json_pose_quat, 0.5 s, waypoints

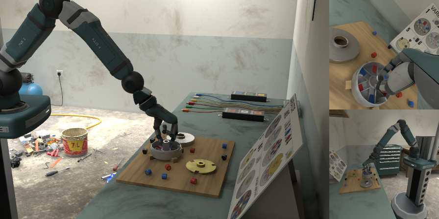R 640 -20 890, -1 1 -100, 100 -8 -1, 8, tips 15 30 124, 16 64 125, 7 44 63. Base. Camera 773 -1189 1382, -11 95 -31, 99 12 0
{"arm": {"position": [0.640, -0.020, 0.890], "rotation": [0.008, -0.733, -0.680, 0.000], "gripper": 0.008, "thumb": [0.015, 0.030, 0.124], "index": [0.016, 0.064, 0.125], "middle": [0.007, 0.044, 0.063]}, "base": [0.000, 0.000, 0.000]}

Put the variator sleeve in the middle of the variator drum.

{"arm": {"position": [0.640, -0.020, 0.872], "rotation": [0.005, -0.732, -0.681, -0.001], "gripper": 0.011, "thumb": [0.015, 0.028, 0.124], "index": [0.015, 0.067, 0.125], "middle": [0.007, 0.044, 0.067]}}
